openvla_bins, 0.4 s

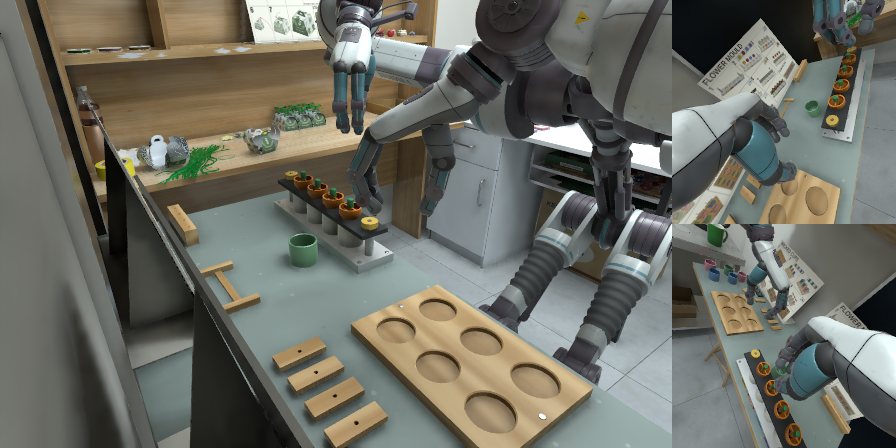R 34 -189 769, 1 91 41, -30 39 -87, 15, tips 21 40 153, 34 76 154, 9 76 154. L 90 -33 577, 1 89 45, 98 9 -19, 49, tips 21 -23 153, 34 -93 154, 9 -93 154. Camera 408, -2 -89 -45

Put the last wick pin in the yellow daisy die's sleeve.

128 127 134 128 128 128 33 128 128 128 128 128 128 128 128 128 128 128 128 128 128 128 105 128 128 128 128 128 128 128 128 128
